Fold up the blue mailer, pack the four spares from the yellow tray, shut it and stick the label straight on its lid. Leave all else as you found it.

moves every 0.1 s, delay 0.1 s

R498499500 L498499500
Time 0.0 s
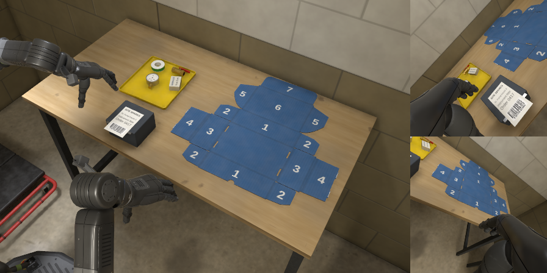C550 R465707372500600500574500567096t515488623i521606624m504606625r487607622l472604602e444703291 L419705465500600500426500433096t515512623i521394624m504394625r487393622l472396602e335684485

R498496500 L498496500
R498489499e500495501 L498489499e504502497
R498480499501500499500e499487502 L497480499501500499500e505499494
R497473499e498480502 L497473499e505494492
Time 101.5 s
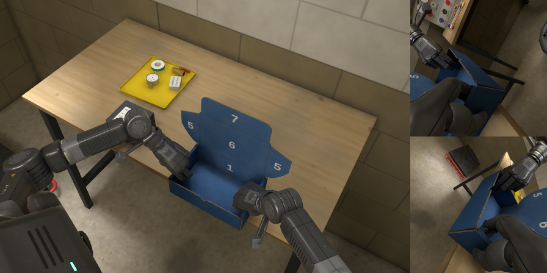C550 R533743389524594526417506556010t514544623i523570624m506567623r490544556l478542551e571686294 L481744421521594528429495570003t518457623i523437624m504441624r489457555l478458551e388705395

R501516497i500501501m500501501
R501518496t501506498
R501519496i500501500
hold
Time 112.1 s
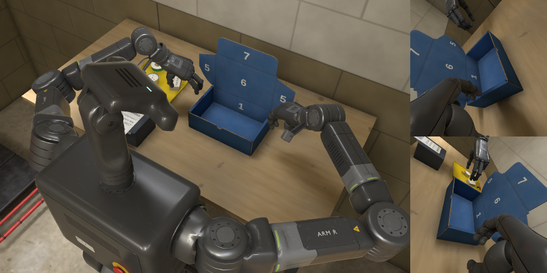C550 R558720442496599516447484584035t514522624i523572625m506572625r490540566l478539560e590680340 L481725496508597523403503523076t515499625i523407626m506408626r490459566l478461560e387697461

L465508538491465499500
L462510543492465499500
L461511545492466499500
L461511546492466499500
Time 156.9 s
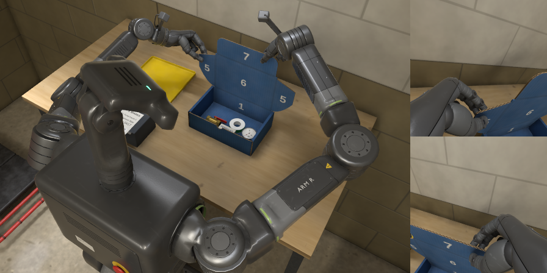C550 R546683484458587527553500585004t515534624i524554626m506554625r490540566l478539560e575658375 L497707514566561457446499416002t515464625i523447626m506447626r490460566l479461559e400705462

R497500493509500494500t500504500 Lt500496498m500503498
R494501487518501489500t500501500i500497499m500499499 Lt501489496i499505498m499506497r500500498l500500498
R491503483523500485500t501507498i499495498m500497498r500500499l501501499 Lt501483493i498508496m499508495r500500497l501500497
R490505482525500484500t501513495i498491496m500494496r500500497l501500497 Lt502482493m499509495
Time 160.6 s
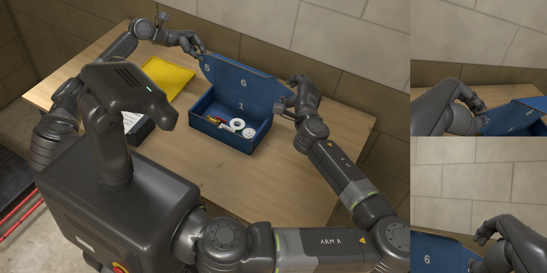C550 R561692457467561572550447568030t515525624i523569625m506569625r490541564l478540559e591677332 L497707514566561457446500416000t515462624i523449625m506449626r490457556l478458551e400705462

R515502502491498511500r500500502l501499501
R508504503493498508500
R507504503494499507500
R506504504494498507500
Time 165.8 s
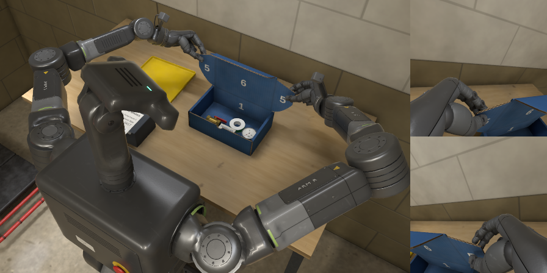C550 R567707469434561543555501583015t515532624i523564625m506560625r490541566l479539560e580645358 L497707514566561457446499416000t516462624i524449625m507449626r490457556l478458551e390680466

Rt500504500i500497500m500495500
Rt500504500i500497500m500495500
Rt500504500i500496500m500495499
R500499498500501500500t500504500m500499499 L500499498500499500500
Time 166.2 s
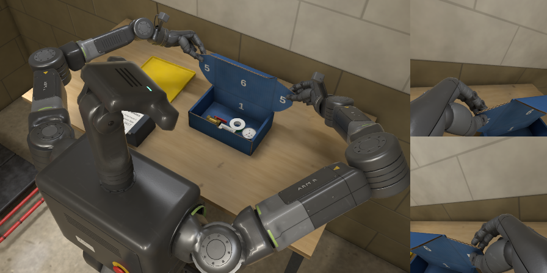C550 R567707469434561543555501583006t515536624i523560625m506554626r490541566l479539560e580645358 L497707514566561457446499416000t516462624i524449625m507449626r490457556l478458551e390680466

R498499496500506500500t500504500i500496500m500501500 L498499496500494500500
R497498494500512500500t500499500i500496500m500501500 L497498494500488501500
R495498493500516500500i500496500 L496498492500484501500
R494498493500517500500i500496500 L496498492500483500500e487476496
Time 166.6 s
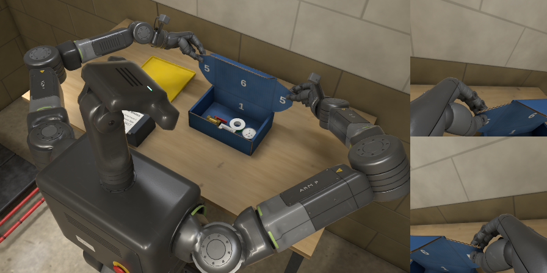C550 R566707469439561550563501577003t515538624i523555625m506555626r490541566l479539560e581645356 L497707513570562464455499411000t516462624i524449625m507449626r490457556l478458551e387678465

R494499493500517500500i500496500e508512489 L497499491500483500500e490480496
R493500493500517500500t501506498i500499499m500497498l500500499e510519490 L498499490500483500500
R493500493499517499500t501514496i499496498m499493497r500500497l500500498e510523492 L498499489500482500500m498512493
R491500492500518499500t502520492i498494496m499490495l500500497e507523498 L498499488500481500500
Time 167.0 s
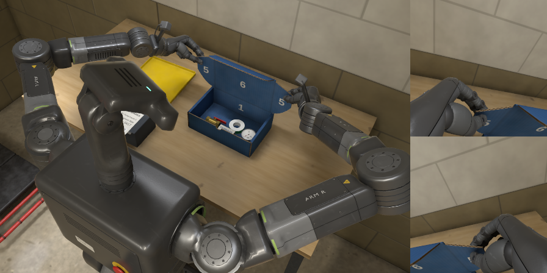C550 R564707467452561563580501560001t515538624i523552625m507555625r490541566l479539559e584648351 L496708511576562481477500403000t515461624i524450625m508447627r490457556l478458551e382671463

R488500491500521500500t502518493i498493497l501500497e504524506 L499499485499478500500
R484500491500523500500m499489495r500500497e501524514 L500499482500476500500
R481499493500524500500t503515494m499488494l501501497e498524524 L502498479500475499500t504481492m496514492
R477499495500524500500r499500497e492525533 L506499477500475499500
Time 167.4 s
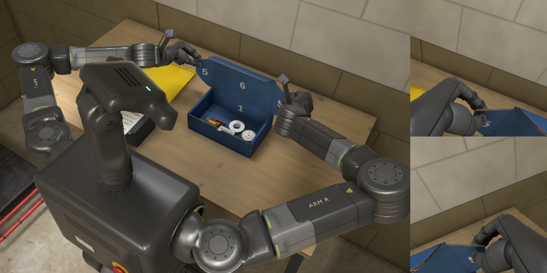C550 R561707464472562573594500535000t514541623i523552624m506555625r491540562l480539556e586657352 L494708506578563505506500400000t515460624i524450625m509447626r490457556l478458551e381674463

R473500497501523501500r499500497l500500498e487523540 L510499474500476499500
R471501500501520500500i499491496m499490495l500500498e483519542 L513500473500478500500
R470502503500519500500m499492496r500501497l500500498e477520547 L515501472500480500500
R470504503501518500500e475523545 L516503473500482500500
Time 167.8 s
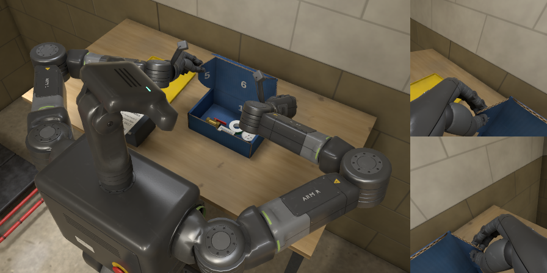C550 R553707463496562578600500505000t517540623i524554625m506552624r490540559l479540553e582666365 L497707498573561529537500407000t517462624i525448626m508449625r490457556l478458551e391676466

R472508499504513498500t499517493i497491496m500495497l500501499e479529534 L511508475503487498500i496511496m497510495
R476512493507507496500e485532520 L504512476506492497500e522521501
R480518488509502495500i497489496r500501499l500501499e491534508 L497518477508497495500e506532497
R483522485510499494500t497516494m500493497l500501499e495536501 L493523478509500494500e497538494
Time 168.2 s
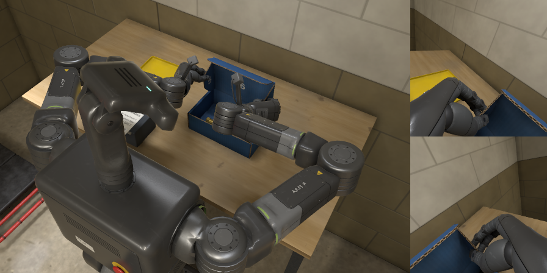C550 R545710461512557582599497487000t518540624i523557625m506553624r490541557l479541552e574676377 L499710491569556546553504415000t518463625i524446626m508449625r490457556l478458551e405680469

R485526485511496493500e497541494 L492526481510503493500e489539491
R488529486512495492500t496516494r499501499e497546489 L492528484511504493500e485539488
R490530489512495492500e496548486 L493530487512504493500e485538486
R492529492511496492500e494543486 L495528489511504494500e488533486
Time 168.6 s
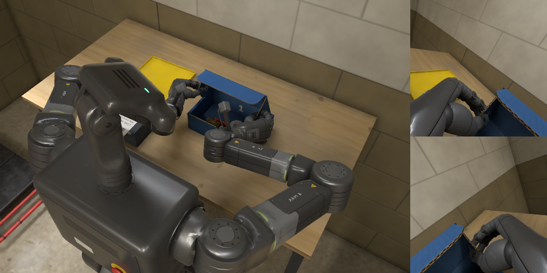C550 R541717454516541590599488487001t518540624i524557626m506553625r490542556l478541551e573691376 L494717484575540553553512416000t518463624i524446627m508449626r490457556l478458551e402695466

R495520497e496527491 L499520494e493521491
R497510501502497498500 L502509498502502500500
hold
hold
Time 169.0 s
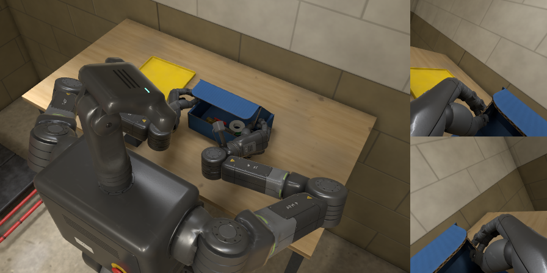C550 R540722452517532593598483488001t517540624i524557626m506553625r489543556l478541551e572702372 L493722482578531555552517416000t518463624i524446627m508449626r490457556l478458551e398704462

Rt496514494i498489496m499494497 L502503500t500479491i498512495
Rt498506498i499495499m500497499 L500503501e495503497
Rt500499500i500501500m500501500 Le495504497
hold
R498503502t500499500i500501500m500502500
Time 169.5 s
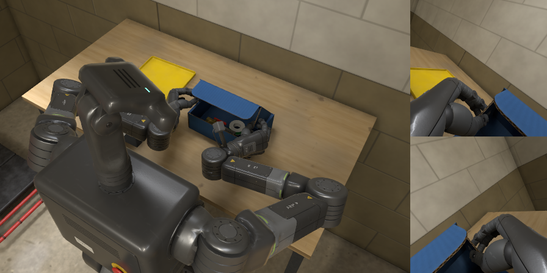C550 R540723452517532593598483488002t517539624i524558626m506553625r489543556l478541551e572702372 L492723483578531555552517416000t518462624i525446626m508449626r490457556l478458551e397705461

R498501500t499498500i500501500m500503500e499506496
R496501493t499496500i500503499m500504500e499513492
R494500487t499490500i500508499m500511500r500500503l500500503e499518488 L502502499t499479492i496513495
R496498482t499485500i500513498m500515500r500499504l500499503e500518485
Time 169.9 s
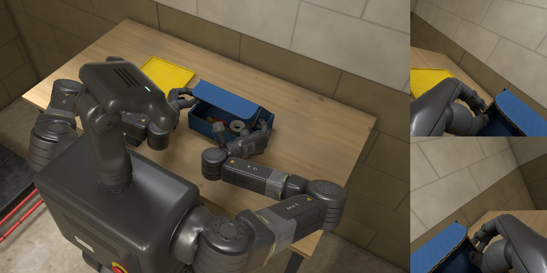C550 R539723452516533593598483489008t517536624i524563626m506557625r489543556l478541551e571704370 L493723483578531554552517416000t518463624i525446626m508449626r490457556l478458551e397705461

R500494480t499482500i500519498m500520500r501498507l501498506e502516481
R509490478t499483500i499516499m500518500r500499504l501499504e507513474
R516486478i499508500m500511500r500501503l500500503e511508469
R520482480498498499500i500501501r500500502l500500502e518493471 Lt498479491i496512495m498509495
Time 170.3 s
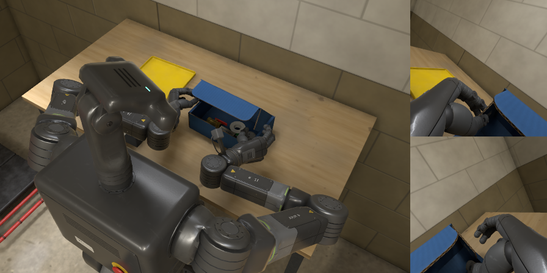C550 R539722444515533593598483490047t516518624i524582624m506578625r490541562l479540556e572711363 L493723483578531554551517416000t518463624i525447626m508450625r490457556l478458551e397705461

R518480484494495498500i500498501r500500502e521479476
R513477491487491497500e522469482
R509475498482487496500r500500501l501500501e521464484
R505474504477483495500r500499501e519459488
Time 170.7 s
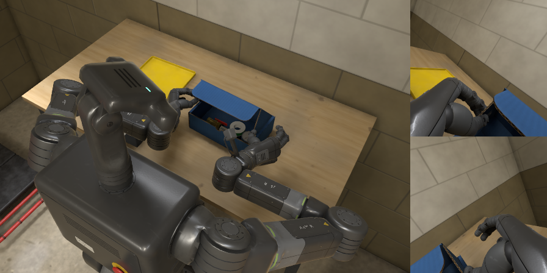C550 R546715438510541591598481497055t515512624i524582625m506582625r490541564l478540558e580705353 L493723483578532554551517416000t518463624i524447626m508450625r490457556l478458551e397705461

R502474507474481494500e516456492
R500473509473481494500r500499501l500499501e512456497
R498474511473480494500e507457503
R493478514473480494500
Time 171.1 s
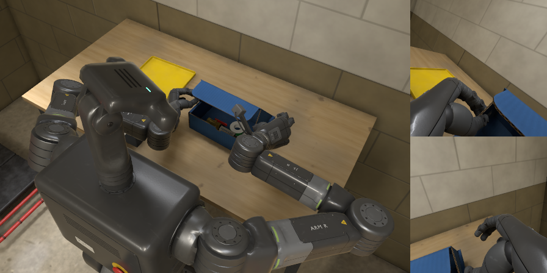C550 R546706440495568573593477528055t515512624i523582625m506582625r490540566l479539559e586688350 L493723483578532554551517416000t518463624i524447626m508450625r490457556l478458551e397705461

R487481519473480494500
R478485525473481494500 Lt497479492i498511496
R470489531473481494500
R461494536473481494500
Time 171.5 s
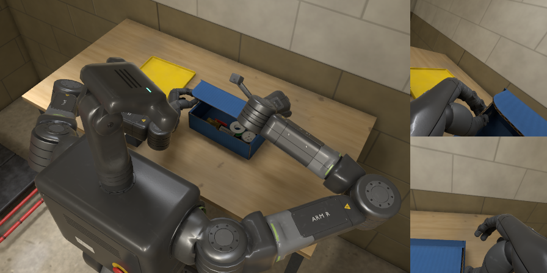C550 R542699446486590541580486558055t515512624i523582625m506582625r490540566l478539560e585674359 L493723482578532554551517416000t518463624i524447626m508450625r490457556l478458551e397705461

R455497541474481494500e458473563
R450500543474481494500
R452500542476482495500
R467501527484488496500
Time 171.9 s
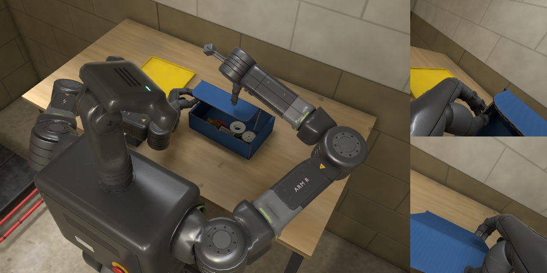C550 R525698460488599503562506578055t515512624i523582625m506582625r490540566l478539560e569664383 L493723483578532554551517416000t518463625i525447626m508450625r490457556l478458551e397704461

hold
Lt496478491i497510496m497508496
R504500497
hold
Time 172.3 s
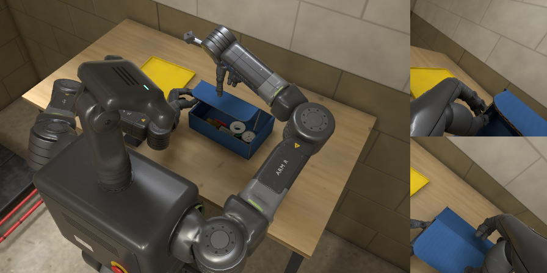C550 R516698467492599487554515583055t515512624i523582625m506582625r490540566l478539560e558662393 L493723483578532554551516416000t518463625i525447626m508450625r490457556l478458551e397704461

hold
Lt496479491i496511496m499506497
R501499499
R501499499
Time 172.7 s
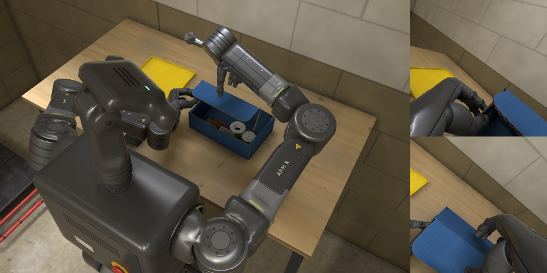C550 R517698467492599487554515583055t515512624i523582625m506582625r490540566l478539560e558662393 L493723483578532554551516416000t517463624i524447626m506450625r490457556l478458551e397704461

hold
hold
L500499499500500500500
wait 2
Lt495479491i497512495
R500500498 Lt496482493i497510496m500505498
R499506496502501499500 Lt498492497i499504498m500502499
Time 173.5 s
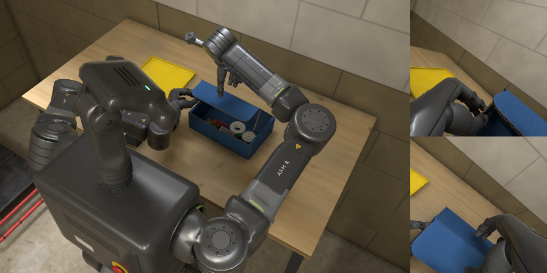C550 R517699467492599487554515583055t515512624i523582625m506582625r490540566l478539560e558662393 L493723483578532554551516416000t517463624i524447626m506451625r490457556l478458551e397704461

R498515493504503498500 Lt500501500i500499500m500499500
R498517492504504498500 Lt500501500i500499500
R498514494503504498500 Lt500501500i500498500m500498500
R499507496 L499500498t499502500i500498500m500497500
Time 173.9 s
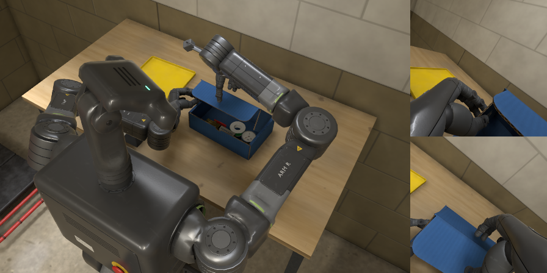C550 R516703466494599491557511582055t515512624i523582625m506582625r490540566l478539560e559664392 L493723483578532554551516416002t518465625i524446626m506450625r490457556l478458551e397704461

L498500497500500501500t499504500i500495500m500495500e496504497
L494500493t498509499i499490499m500488500r500501502l500501501e492509494
L489499489t498507499i499492499m500490500r500502506l500502503e487512491
L484497489t498503500i500496500r500501504l501502506e483507492
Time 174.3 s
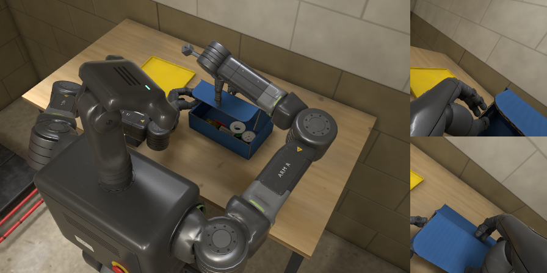C550 R516705465495600493559509581055t515512624i523582625m506582625r490540566l478539560e559665392 L492723482578533553551517416012t517469625i524440626m506444625r490457556l478458551e396706460

L481493493t499498500r500503504l501501504e480498495
L477489501i500501500r500501505l501502503e475488497
L474485508500501501500l501501503e468481497
L477483515501504503500e463474496
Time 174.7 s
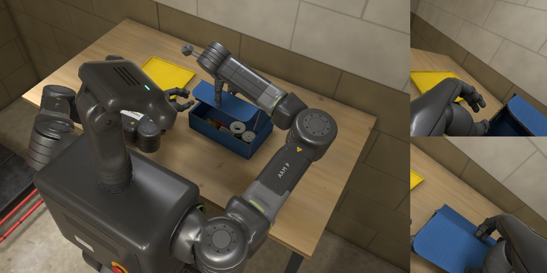C550 R516705465495600493559509581055t515512624i524582625m506582625r490540566l478539560e559665392 L485722479578533553551517416019t515471624i524436626m506437625r490460562l479460556e388706457

L483485520502509506500r500500502e462469494
L493488527504517511500r500500501l500500501e462464492
Ri501499500 L503491533505524515500l500500501e466463491
L510493538506529519500
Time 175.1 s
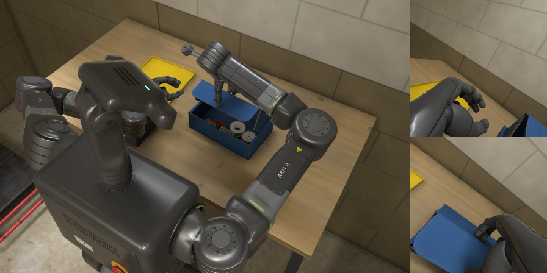C550 R516705465495600493559509581055t515512624i523582625m506582625r490540566l478539560e559665392 L478717487581538545539522411018t515470624i524437625m506437625r490460566l479461559e374695455

L514493540507532521500
L518495537507532521500
L522497532506530520500
Ri499499500 L526499525506528517500e526466520
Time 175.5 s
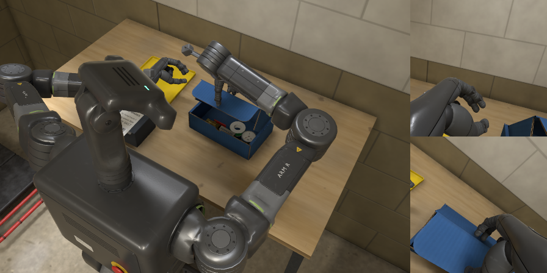C550 R516705465495600493559509581055t515512624i524582625m506582625r490540566l478539560e560665392 L483716501580558516493534406018t515470624i524437625m506437625r490460566l479461559e367683454

L529500519506525515500e536457523
L529501514505522514500
L535504511505522515500
L543507510507525517500e584440516
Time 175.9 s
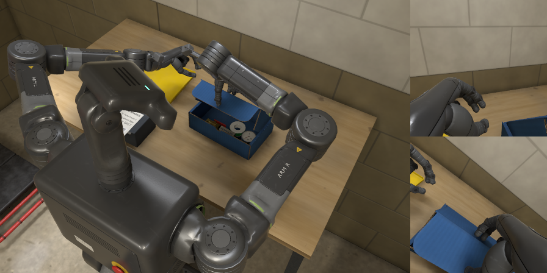C550 R516705465495600493559509581055t515511624i524582625m506582625r490540566l478539560e560666392 L493718509568573494455535418018t515470624i524437625m506437625r490460566l479461559e381668462

R501499498501500500500 L552511507507527519500e598458510
R501500498502500499500 L557516501507528519500e600482503
R501503499505500497500 L555521494506524517500e586508500
R501507500510500493500 L545525487504517511500e559521498
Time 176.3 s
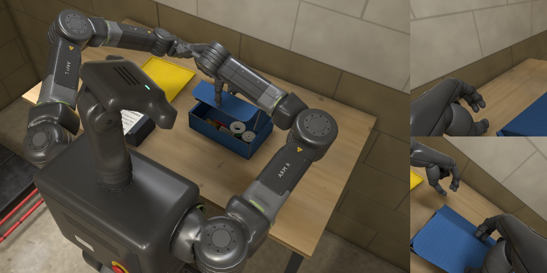C550 R516705465495600494559508581055t515511624i524582625m506582625r490540566l478539560e560665392 L510722512544588480422526443018t515470624i524437625m506437625r490460566l479461559e415651467

R501513501512500491500i500501500 L531527483502509507500e533525500
R503516504510500492500e501507500 L518523481e512520501
R505520507 L509518482e501514502
R508519511498500502500t499502500 L502508486e495505502
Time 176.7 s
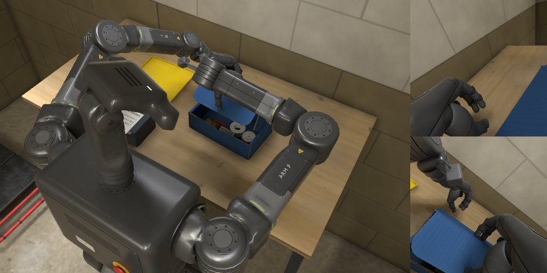C550 R517710466505600507558492581057t515510624i524582625m506582625r490540566l478539560e561667391 L524733507529593477411518458018t515470624i524437625m506437625r490460566l479461559e432659467

R509522510495500504500t500503500 L498504491e494503502
R505521505499500501500
R500521498505500496500t501508500i500498500m500498500r500501501l500501499 L499500497
R496521492512500491500t501512500i500496500m500496500r500501498l501501498 L500500497t500503501
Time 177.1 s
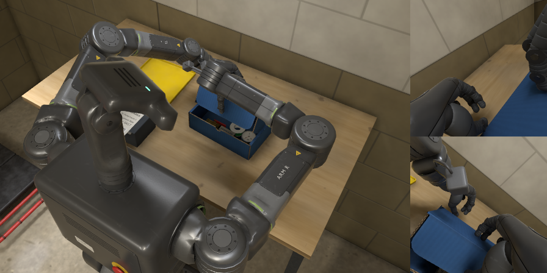C550 R519717470503600504559495581061t515507624i524583625m506583625r490540565l478539560e560671392 L524735503530593478412519457015t515467623i524437625m506437625r490460566l479461559e430660467

R493523487515500489500t501511500r500500497l501500497
R491524484515500490500r500500497l501500497 Lt501504501
R491521486511500493500r500500497 Lt501504501
R494513491505500496500t500507500l500501498e496506502
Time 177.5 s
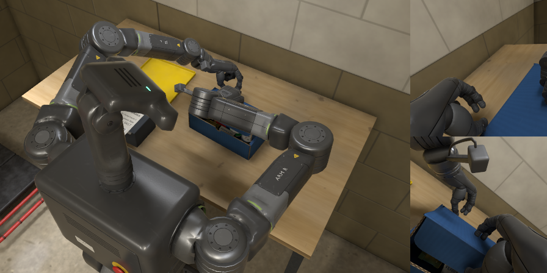C550 R517724467516596523556472578057t515510624i524582625m507584625r490540563l479539557e561676392 L524735503530593478412518457016t514468624i524437625m506437625r490460566l479461559e430660467

R497506495m500492499r500501498 Lt501504501
hold
hold
hold
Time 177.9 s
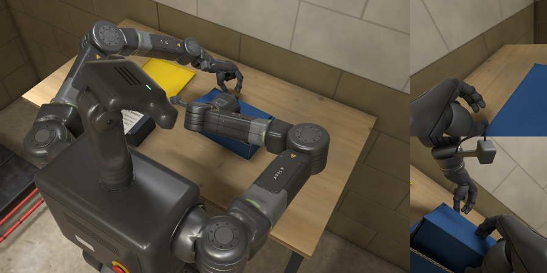C550 R516727466520594528555465576059t515510625i524584625m507586626r490541560l479540555e560677392 L524735503530593478411518457018t515470624i524437625m506437625r490460566l479461559e430660467

R499502497496500503500t501506500m500493499 L496488506i500499500m500499500e495501501
R499503497493500505500t500503500i500498500m500497500 L492476513501499499500t501509500i500494500m500493500
R498504496491500507500t500499500i500501500m500501500 L483469518504496498500t501514500i500488500m500488500
R498505495490500507500 L474471514508492496500t500514500i500485500m500486500
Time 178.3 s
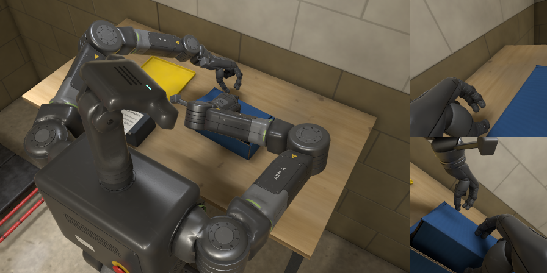C550 R516728465518595525556469577060t515509625i524584625m507586625r490541560l479540555e560677392 L523731505530593478412519457023t515473625i524435625m506435625r490460566l479461559e428659468

R498505495490500507500t500501500i500501500m500501500 L461477509514485494500t499508500m500490500
R498504496491500507500t500499500i500501500m500501500 L452480504519480492500i500495500
R497504495491500507500t500496500i500503500m500502500 L445484499521478491500
R497503495491500506500t500490500i500510500m500507500r500500502l500500502 L444486494521479491500e432506491
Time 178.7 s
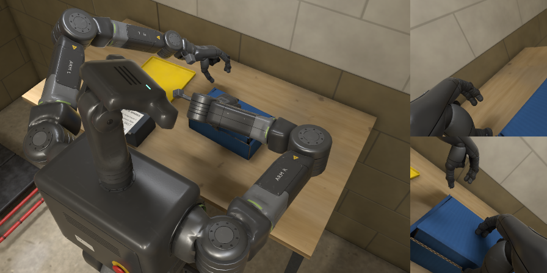C550 R515729464510599514558483580065t515508625i524587625m507591625r490541560l479540555e561678391 L509722511539592500422533447049t515486625i524421626m506421625r490460566l479461559e411649467

R497504495493500505500t500491500i499511500m500507500 L446491488518481492500e432525490
R498506495495500504500i499507500m499505500 L448494482515483493500e434538487
R499507496i500501500r500500502l500500502 L451496476512487494500e438541482
R499508497i500498500e499503500 L452498472511489496500e443542477
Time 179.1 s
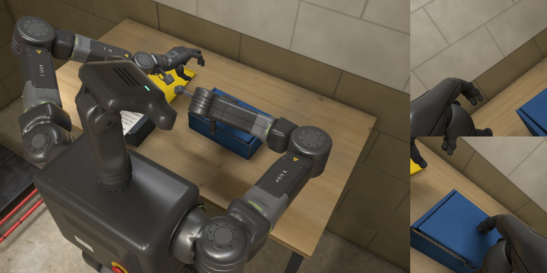C550 R514731462504600505559493581085t515499625i523598625m506599625r490541562l478540557e561679391 L488717508545583533443555440050t515486625i524421626m506421625r490460566l479461559e384656462

R499508496r500500502e499502501 L453500469509491497500e449536471
R499507496m500499501r500500502 L453501467509491497500e455529469
Rl500499501 L454502467508491496500e459521467
Ri500499500m500496502r500499501 L454502468508491496500
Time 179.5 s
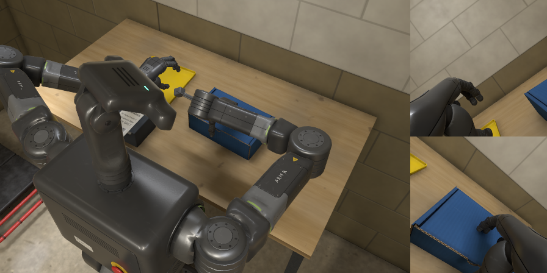C550 R513732462504600506559493581086t515498625i524597625m506602624r490541565l478540558e561679391 L469717498543575550455566441050t515486625i524421626m506421625r490460566l479461559e363670452

R501506498m500495502r500499501 L454502469508492496500
Rm500493502 L456502470508492497500
Rl501500500 L472501479505495498500
Rm500492502 L489501491
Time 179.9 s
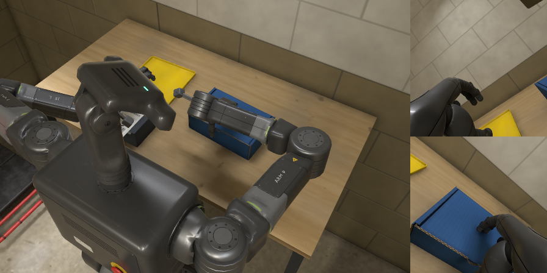C550 R513732461504600506558492581086t515498625i524596625m506602625r490540566l478539559e561679391 L450717486540566564466575444050t515486625i524421626m506421625r490460566l479461559e349675437

Rm500491502 L500501499500500500500
R501506499m500490502
Rm500489502
R500502498t500504500i500495500m500493501
